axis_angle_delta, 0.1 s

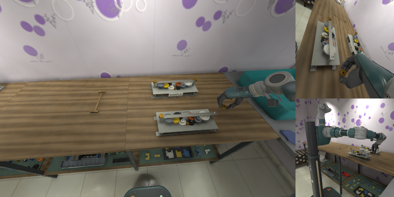R 471 -456 114, 1 0 -100, 57 82 1, 18, tips 15 30 124, 24 64 125, 6 62 125, -10 42 56, -22 42 51. Base. Camera 131 -12 589, 67 -5 -74, -7 -100 0

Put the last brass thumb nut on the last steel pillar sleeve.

position: -1.1 2.6 1.4; rotation: 0.00 0.00 1.00 10.0; gripper: 0.3; thumb: 0.1 1.2 -0.3; index: -0.1 -0.5 -0.2; middle: 0.0 -0.6 -0.2; ring: 0.0 0.2 -0.1; little: 0.1 0.0 0.0
base: 0.0 0.0 0.0
